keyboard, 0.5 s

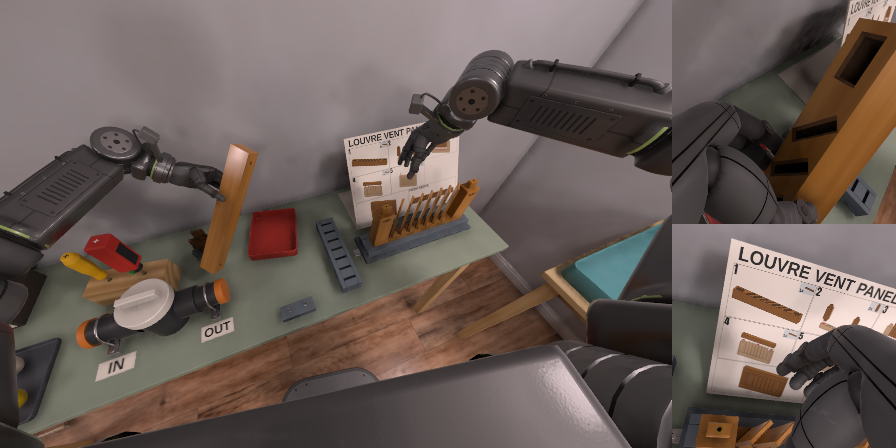R 161 322 415, -25 94 -23, 6 25 97, 61, tips 11 2 103, 19 78 107, 3 74 106, -11 74 102, -23 74 92. L -249 366 369, 74 46 -49, -28 -44 -85, 29, tips 14 -18 104, 19 -61 106, 2 -59 105, -11 -58 102, -23 -54 91. Base. Head -10 52. Camera 1433, 0 79 61, 100 0 0

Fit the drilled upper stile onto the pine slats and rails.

R> a27 s5 k11 e10 j13 x2 thumb 2 2 2 index -1 -3 -1 L> d59 r18 w15 k15 q13 l2 x15
